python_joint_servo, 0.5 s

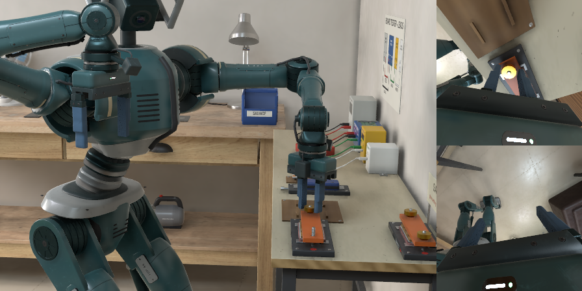R joints 35 115 -8 124 -57 101 -153, 262 -392 1096, 0 0 -100, 0 -100 0, 110. L joints 93 34 -104 100 -89 77 140, 458 131 858, 0 0 -100, 96 -27 0, 36. Torso joints 347. Base. Camera 1087 -1417 1362, -48 85 -21, 87 50 1
right.servo_j([0.606, 2.000, -0.147, 2.159, -0.993, 1.759, -2.662])
right.gripper.move(0.110)
left.servo_j([1.628, 0.596, -1.822, 1.738, -1.560, 1.353, 2.436])
left.gripper.move(0.036)
torso.move(0.347)
base.move(0.000, 0.000, 0.000)

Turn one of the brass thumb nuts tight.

right.servo_j([0.604, 2.000, -0.146, 2.158, -0.993, 1.760, -2.662])
left.servo_j([1.632, 0.595, -1.826, 1.740, -1.557, 1.349, 2.322])
left.gripper.move(0.021)
